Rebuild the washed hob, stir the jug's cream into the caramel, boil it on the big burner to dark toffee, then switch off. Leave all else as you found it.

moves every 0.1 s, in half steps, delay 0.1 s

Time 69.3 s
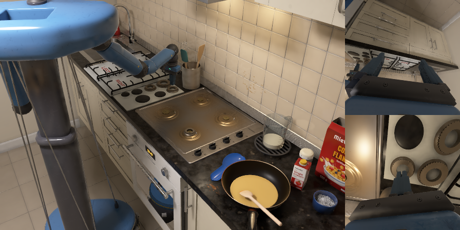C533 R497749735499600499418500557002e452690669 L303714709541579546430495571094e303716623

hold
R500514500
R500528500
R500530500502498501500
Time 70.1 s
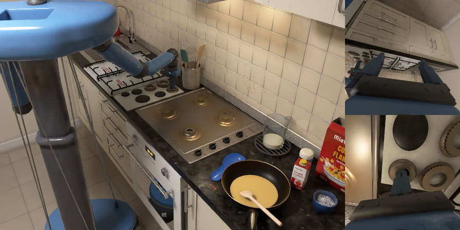C533 R497756734500600500417500556002e452691669 L303714709541579546430494571094e303716623

hold
hold
hold
hold
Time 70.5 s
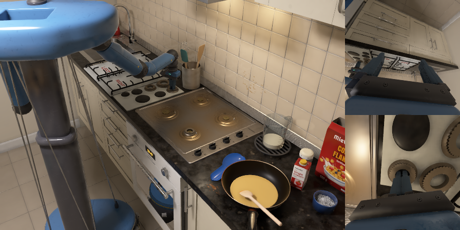C533 R497758735500600500417500556004e452691669 L303714709541579546430495571094e303716623

hold
hold
hold
hold
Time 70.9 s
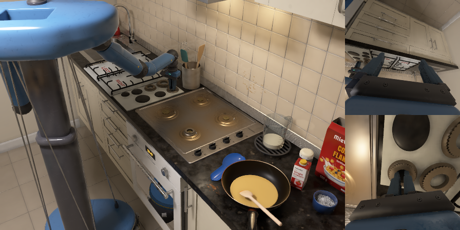C533 R497758734500600500417500556013e452691669 L303714709541579546430495571094e303716623

hold
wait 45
R500496500
R501474498
R506452494500502500500
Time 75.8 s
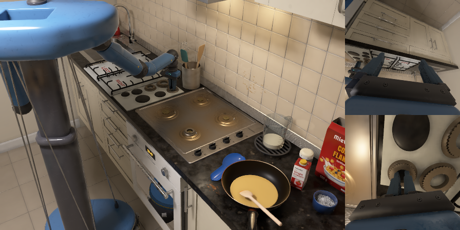C533 R497757734500600500417500556014e452691669 L303714709541579546430495571094e303716623

R532452475500508500500
R559464452500516500500
R576480439500520500500
R584494434500520500500
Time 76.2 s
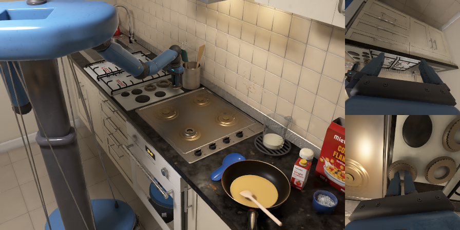C533 R503748729500600500421500561014e454691666 L303714709541579546430495571094e303716623

R585500433500520500500
R585500433500522500500
R585498433498522499500
R583500436498520499500
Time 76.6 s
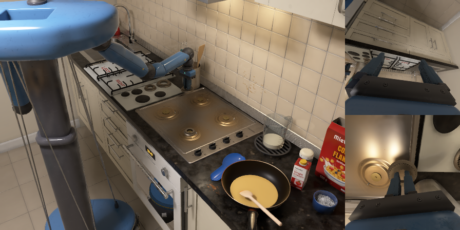C533 R522747714499600501432499573014e463689660 L303714709541579547430494571094e303716623

R570508445500516500500
R554520456501514498500
R530528474
R513530491
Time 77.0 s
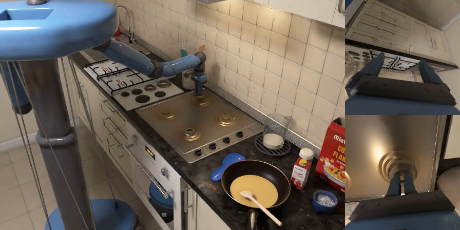C533 R538750702500600501442499582014e473684656 L303714709541579547430494571094e303716623

R502518501500500500500
R499504502
hold
hold
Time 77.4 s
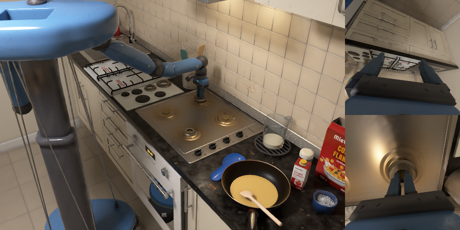C533 R539754701500600501443499582014e474682656 L303714709541579546430495571094e303716623

hold
hold
hold
hold
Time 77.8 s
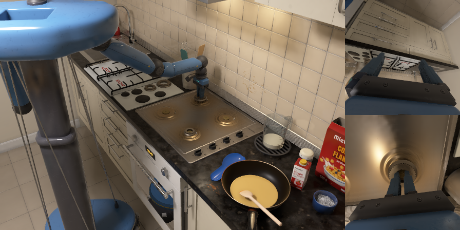C533 R539754701500600501443499582014e474683656 L303714709541579546430494571094e303716623

hold
R498500499
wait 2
R500506500
R500514500
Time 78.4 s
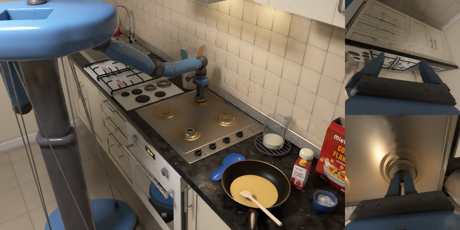C533 R539754701500600501443499582014e474683656 L303714709541579547430494571094e303716623

R500516500
R500514500
R500508500
hold
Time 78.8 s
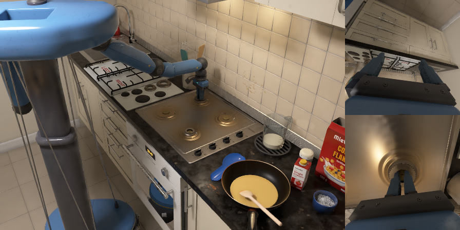C533 R539757701500600501443499582014e475682657 L303714709541579546430495571094e303716623

hold
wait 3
R498504499500500500493
hold
hold
